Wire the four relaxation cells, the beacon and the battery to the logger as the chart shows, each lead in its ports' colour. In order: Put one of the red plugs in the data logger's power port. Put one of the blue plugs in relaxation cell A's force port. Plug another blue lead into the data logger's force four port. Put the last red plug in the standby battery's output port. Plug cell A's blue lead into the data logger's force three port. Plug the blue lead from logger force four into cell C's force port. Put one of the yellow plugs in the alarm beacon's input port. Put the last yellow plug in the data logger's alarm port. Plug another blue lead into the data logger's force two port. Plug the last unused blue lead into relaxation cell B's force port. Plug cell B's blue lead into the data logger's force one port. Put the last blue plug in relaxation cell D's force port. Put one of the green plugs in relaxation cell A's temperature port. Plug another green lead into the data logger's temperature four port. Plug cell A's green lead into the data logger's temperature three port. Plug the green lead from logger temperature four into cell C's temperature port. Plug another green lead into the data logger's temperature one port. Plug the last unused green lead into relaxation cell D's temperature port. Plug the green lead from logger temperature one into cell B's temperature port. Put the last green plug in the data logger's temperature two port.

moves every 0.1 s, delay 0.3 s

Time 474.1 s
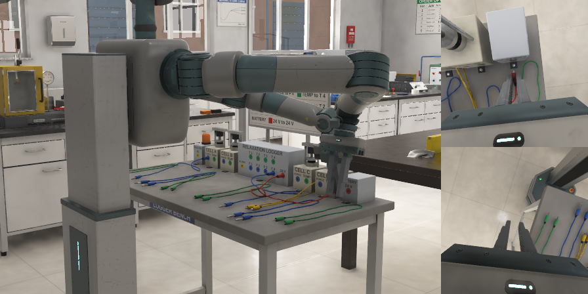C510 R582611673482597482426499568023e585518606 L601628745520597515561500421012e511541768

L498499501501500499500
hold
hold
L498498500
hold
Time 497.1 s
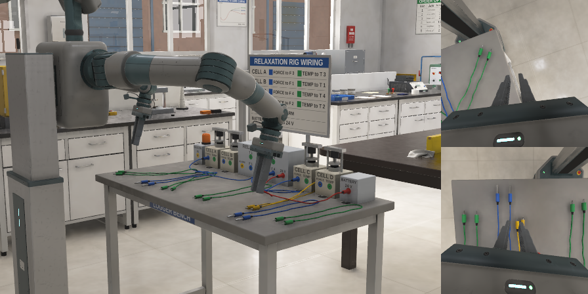C510 R528622729477597488453500588023e496520676 L401611915477597488455500589024e335531941

hold
hold
hold
hold
hold
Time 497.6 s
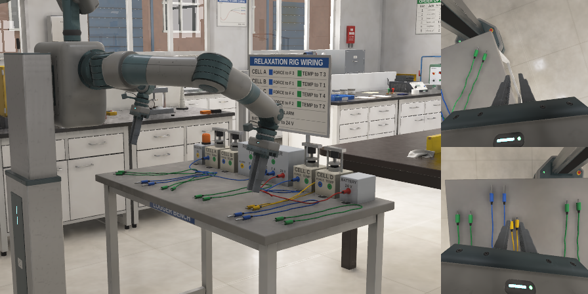C510 R526622732477597488453500588023e493520680 L399611917477597489455500589024e332531946

R490508499500498500496
R481518497500496500495
R473526495500494500500
R472528495500494500500e496513496
R479527497
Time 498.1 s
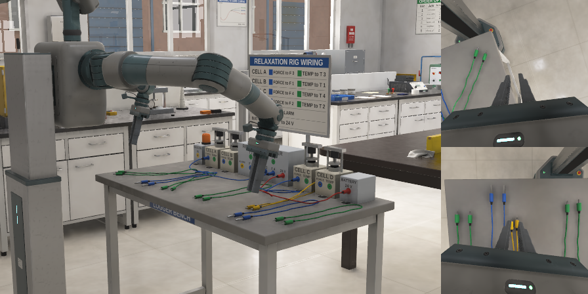C510 R525623732477597488453500588018e493520680 L399611918477597489455500589024e332531946

R488524498
R495518500
R498512500
R501506501
R503502502
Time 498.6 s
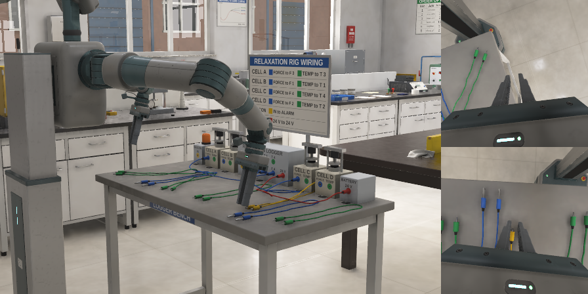C510 R517634731478596486447500585018e492525679 L398611917477597489455500589024e332531946

R507500505
R511499508
R513499509
R514499509
R513499508
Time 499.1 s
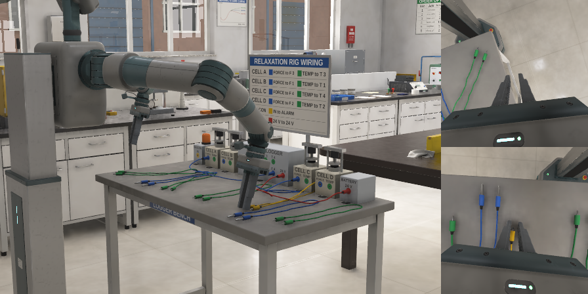C510 R518637731478597486447500585018e493526680 L399611917477597489455500589024e332531946

R512499508
R508499506
R505499504
hold
hold
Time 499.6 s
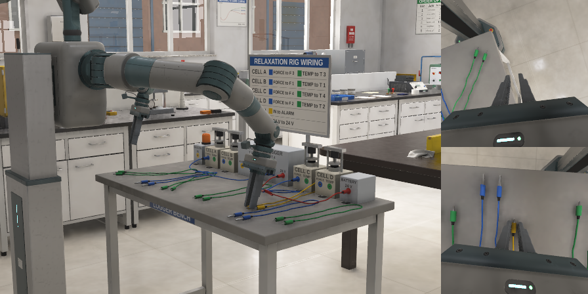C510 R524637735478596486447500585018e496526685 L399611917477597489455500589024e332531946

hold
R499499500500500500482
hold
hold
hold
hold
